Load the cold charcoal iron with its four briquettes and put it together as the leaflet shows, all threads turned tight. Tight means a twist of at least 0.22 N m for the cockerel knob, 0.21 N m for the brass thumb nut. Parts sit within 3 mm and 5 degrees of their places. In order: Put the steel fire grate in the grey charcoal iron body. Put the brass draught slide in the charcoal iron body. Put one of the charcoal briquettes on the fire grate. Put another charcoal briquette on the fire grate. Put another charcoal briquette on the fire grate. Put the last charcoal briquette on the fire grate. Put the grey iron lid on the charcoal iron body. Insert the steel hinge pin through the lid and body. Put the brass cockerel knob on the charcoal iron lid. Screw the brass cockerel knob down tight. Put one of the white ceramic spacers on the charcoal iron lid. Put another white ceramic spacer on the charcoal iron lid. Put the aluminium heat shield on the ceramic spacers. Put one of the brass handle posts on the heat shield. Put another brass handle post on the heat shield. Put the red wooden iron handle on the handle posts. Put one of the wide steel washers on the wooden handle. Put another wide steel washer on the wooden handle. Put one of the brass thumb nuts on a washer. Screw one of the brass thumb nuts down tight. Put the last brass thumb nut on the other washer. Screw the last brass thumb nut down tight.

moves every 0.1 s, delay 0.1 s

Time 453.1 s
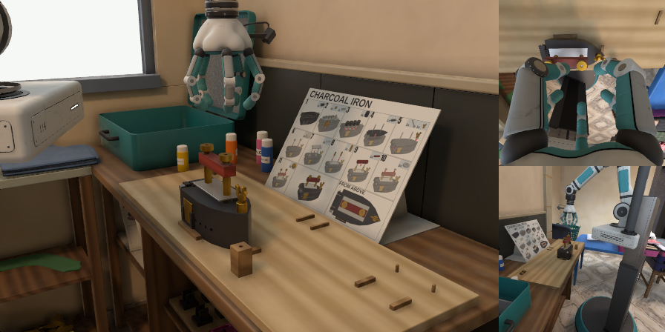C518 R489537466500600500457500410070t500457647i541487646m526534646r474535646l459487647e412416433

hold
hold
hold
hold
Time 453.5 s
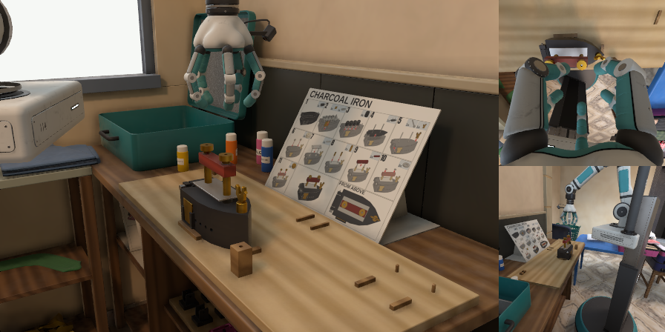C518 R489537466500600499457500410070t500457647i541487646m526534646r474535646l459487647e413416433

hold
hold
hold
hold
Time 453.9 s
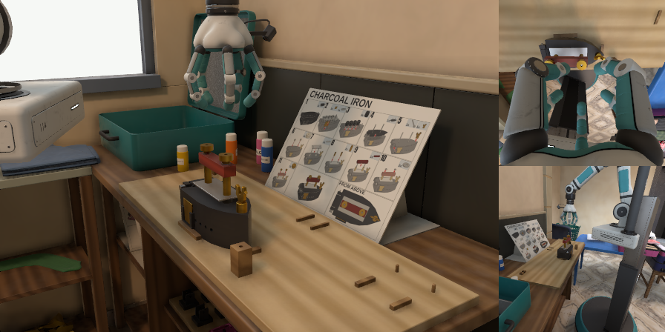C518 R489537466500600499457500410070t500457647i541487646m526534646r474535646l459487647e413416433

done
